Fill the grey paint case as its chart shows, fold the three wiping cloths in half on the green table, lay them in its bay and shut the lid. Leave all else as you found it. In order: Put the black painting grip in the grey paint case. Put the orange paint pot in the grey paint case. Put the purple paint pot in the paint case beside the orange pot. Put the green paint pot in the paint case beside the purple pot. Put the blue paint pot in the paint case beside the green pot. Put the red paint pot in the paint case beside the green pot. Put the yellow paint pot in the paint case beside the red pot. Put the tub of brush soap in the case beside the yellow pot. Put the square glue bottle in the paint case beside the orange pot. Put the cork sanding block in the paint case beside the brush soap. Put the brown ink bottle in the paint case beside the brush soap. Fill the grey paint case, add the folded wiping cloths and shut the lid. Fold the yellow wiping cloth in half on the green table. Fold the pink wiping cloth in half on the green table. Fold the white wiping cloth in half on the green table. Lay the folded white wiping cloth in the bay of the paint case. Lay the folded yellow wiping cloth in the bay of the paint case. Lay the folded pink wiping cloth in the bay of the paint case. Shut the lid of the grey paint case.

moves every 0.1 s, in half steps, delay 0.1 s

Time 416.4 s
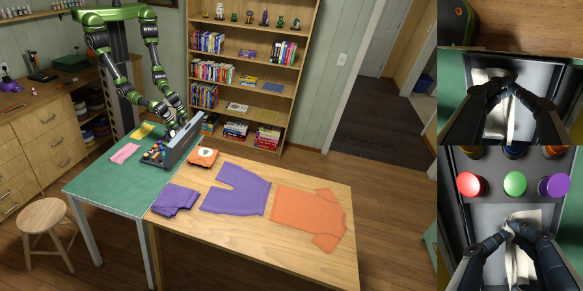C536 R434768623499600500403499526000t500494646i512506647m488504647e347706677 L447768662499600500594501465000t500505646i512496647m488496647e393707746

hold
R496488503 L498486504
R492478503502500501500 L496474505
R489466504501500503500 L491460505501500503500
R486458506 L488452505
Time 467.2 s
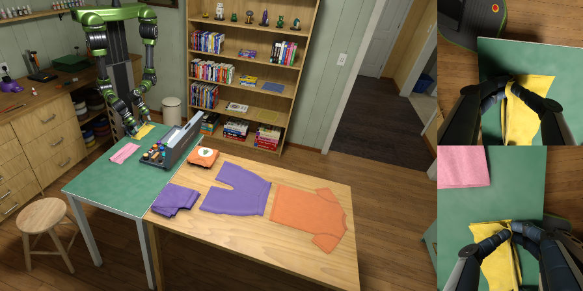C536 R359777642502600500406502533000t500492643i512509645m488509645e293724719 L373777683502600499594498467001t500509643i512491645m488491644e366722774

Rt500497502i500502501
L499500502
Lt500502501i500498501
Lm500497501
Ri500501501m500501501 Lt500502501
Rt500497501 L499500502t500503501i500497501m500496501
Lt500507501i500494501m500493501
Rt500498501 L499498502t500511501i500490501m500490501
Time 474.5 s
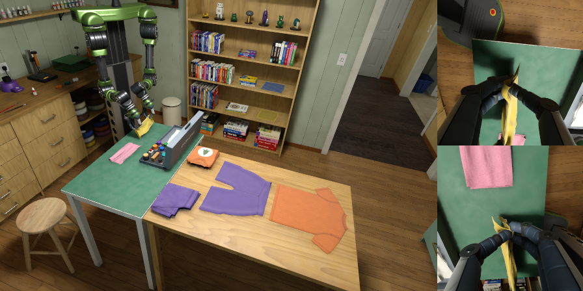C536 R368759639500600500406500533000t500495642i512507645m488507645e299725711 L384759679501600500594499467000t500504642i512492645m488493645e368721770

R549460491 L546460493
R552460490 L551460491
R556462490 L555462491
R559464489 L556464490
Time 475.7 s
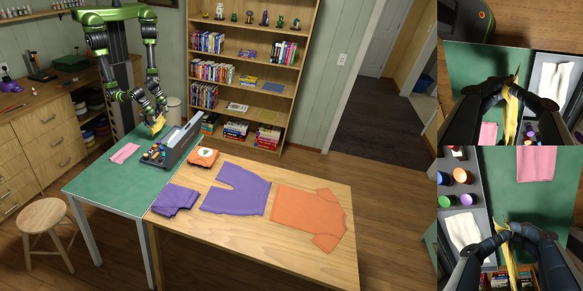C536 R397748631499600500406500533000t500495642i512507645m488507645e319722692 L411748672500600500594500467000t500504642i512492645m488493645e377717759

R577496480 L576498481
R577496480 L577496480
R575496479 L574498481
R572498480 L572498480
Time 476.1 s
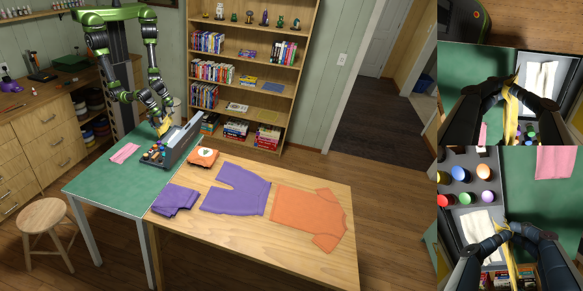C536 R408748628499600500406500533000t500495642i512507645m488507645e328718687 L422748669500600500594500467000t500504642i512492645m488493645e381715754

R568500480 L569500482
R562500482 L563500484
R558502482 L559502484
R554502484 L554504484
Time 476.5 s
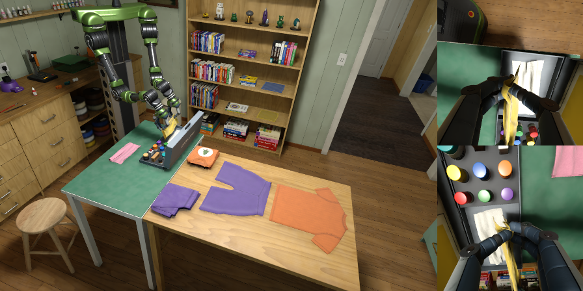C536 R420748624499600500406499533000t500495642i512507645m488507645e336714682 L434748665500600500594500467000t500504642i512492645m488493645e386711750

R553504483 L553504483
R553504483 L552504485
R550506484 L549506486
R545506484 L546506487
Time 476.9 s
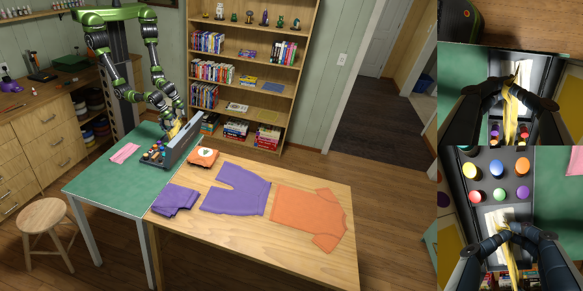C536 R428749622500600500406500533000t500495642i512507645m488507645e342710679 L442749662500600500594500467000t500504642i512492645m488493645e390708746

R540506486 L541508489
R535508488 L537508489
R531510491 L530512493
R529512492 L526512493
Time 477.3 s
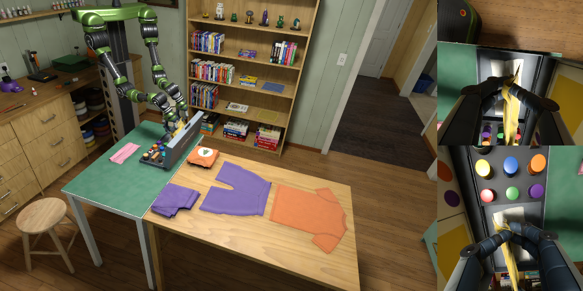C536 R434751619500600500406500533000t500495642i512507645m488507645e347705676 L448750660500600500594500467000t500504642i512492645m488493645e394705744

R525514494 L524514496
R523512494 L522512495
R521510494 L520510496
R516508494 L515508496
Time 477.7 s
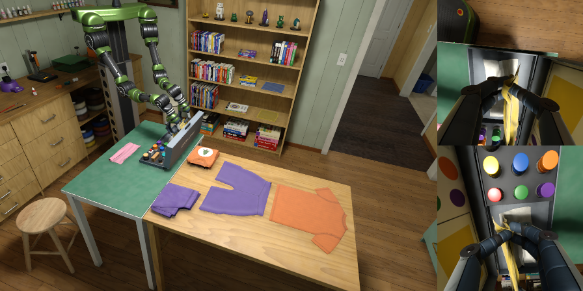C536 R438753618500600500406500533000t500495642i512507645m488507645e351702674 L452753659500600500594500467000t500504642i512492645m488493645e396703742

R510504498 L510506498
R504502500
hold
hold
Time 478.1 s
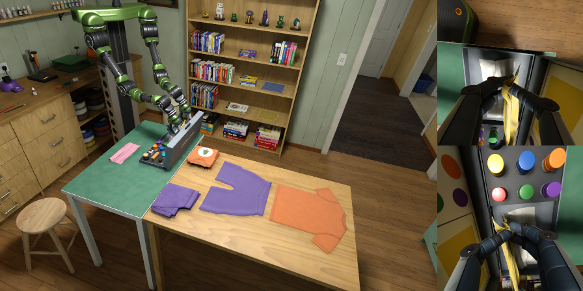C536 R440754617500600500406500533000t500495642i512507645m488507645e352701673 L454754658500600500594500467000t500504642i512492645m488493645e397702741

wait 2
R499502502 L498502504
R499506502 L498506504
R499512502 L498512504
R499516502 L499516502
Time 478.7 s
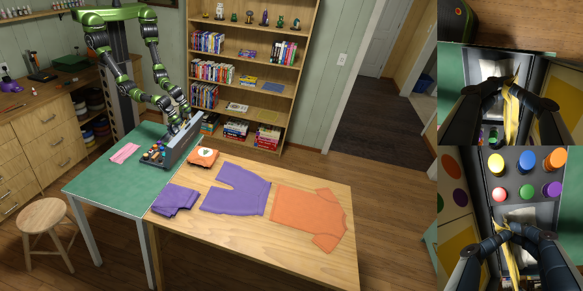C536 R441754617500600500406500533000t500495642i512507645m488507645e353700673 L454754658500600500594500467000t500504642i512492645m488493645e397702741

R499518502 L499518502
R499520502 L498520504
R497520501 L498520504
R496520503 L496520505
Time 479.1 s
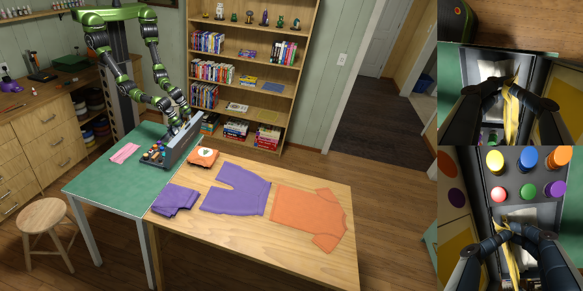C536 R441757617500600500406500533000t500495642i512507645m488507645e353700673 L454757658500600500594500467000t500504642i512492645m488493645e397702741

R496518503 L496518505
R496516503 L493518505
R496514503 L493514505
R495512502 L494512504
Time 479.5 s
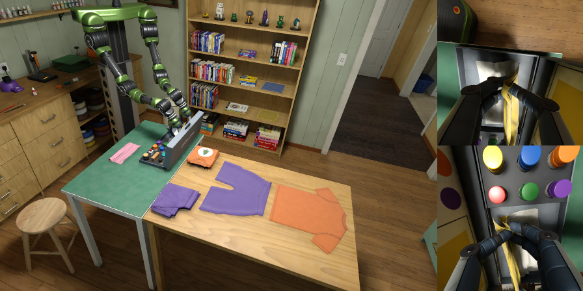C536 R440761617500600500406500533000t500495642i512507645m488507645e353700673 L453760658500600500594500467000t500504642i512492645m488493645e397702741

hold
L498504504
hold
hold
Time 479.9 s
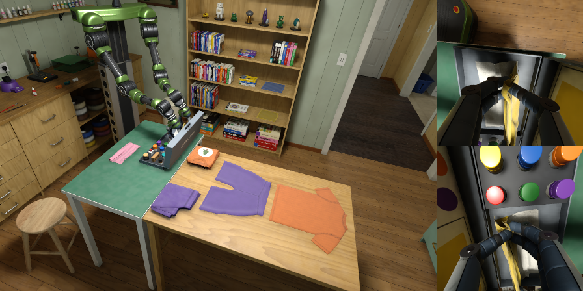C536 R440762617500600500406500533000t500495642i512507645m488507645e352701673 L453762658500600500594500467000t500504642i512492645m488493645e397703741

hold
R496500503 L496500505
R494504504 L493504505
R491508505 L488506507
R488510505 L485510508
R488512507 L482510509
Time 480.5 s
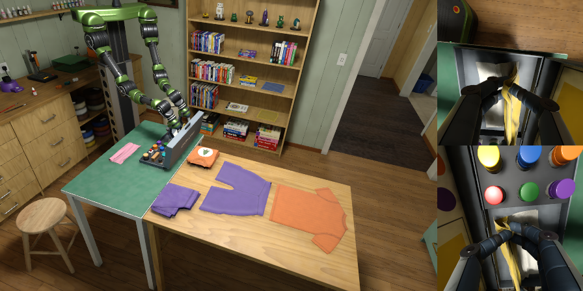C536 R440763617500600500406500533000t500495642i512507645m488507645e352701673 L452763658500600500594500467000t500504642i512492645m488493645e396703742

R486512506 L482512509
R487512505 L482514509
R487512505 L483514507
R488514505 L485516508
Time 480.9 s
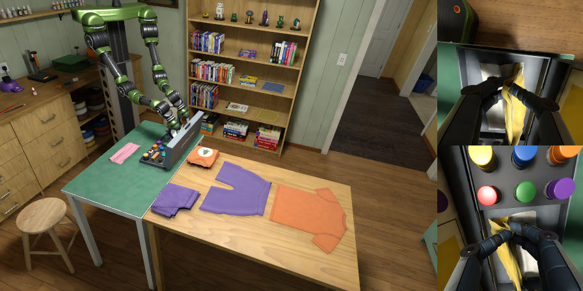C536 R438765618500600500406500533000t500495642i512507645m488507645e350703674 L450765659500600500594500467000t500504642i512492645m488493645e395705743

R488514505 L485514508
R488514505 L485514508
R488514505 L486514506
R488514505 L488514507
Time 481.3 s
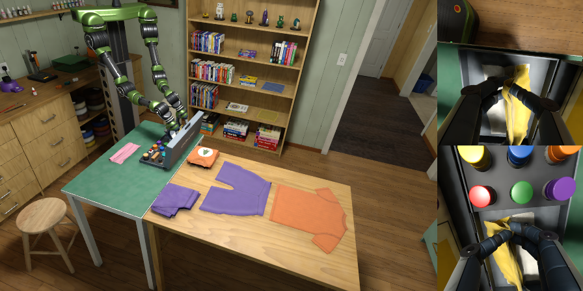C536 R436768619500600500406500533000t500495642i512507645m488507645e349704675 L447767660500600500594500467000t500504642i512492645m488493645e393706744

R489514504 L488516507
R491514505 L488514505
R492512503 L490514506
R494512504 L491512505
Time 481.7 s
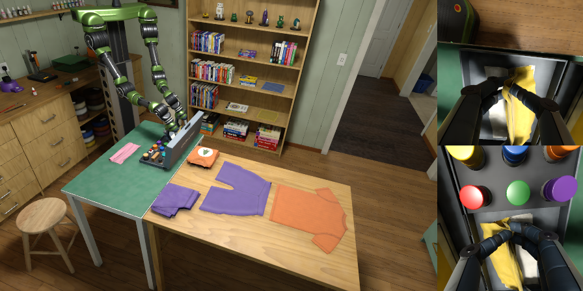C536 R435770619500600500406500533000t500495642i512507645m488507645e348705675 L446770661500600500594500467000t500504642i512492645m488493645e392707745

R494510504 L493510505
hold
hold
hold
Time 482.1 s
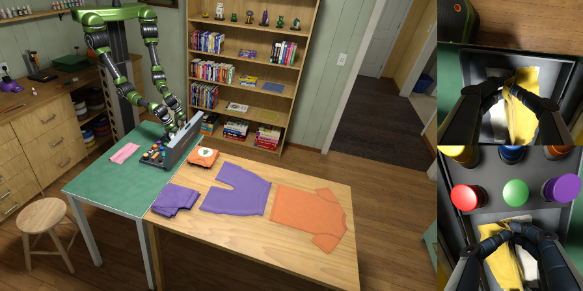C536 R434772620500600500406500533000t500495642i512507645m488507645e347705676 L444772661500600500594500467000t500504642i512492645m488493645e392707746

hold
R495498502t500517491i500486494m500486493 L496500505t500484490i500514493m500515493
R489498504t500506496i500496497m500496497 L491500505t500495496i500505497m500505497
R484498506t500490502i500509501m500509501 L488500507t500511502i500492501m500491501
R483500507t500482503i500516502m500516502 L485500508t500519504i500485502m500484502
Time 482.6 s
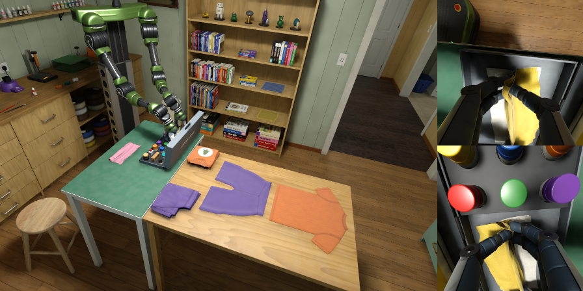C536 R433772620500600500406500533000t500494642i512507645m488507645e347706676 L444772661500600500594500467000t500505642i512492645m488493645e391708746

R483500507t500480504i500517502m500516502 L485500508t500520504i500484502m500483502
R483500507t500489502i500510501m500510501 L484500506t500511502i500491501m500490501
R483500507m500504500 L486500506m500497500
R483500507 L486500506
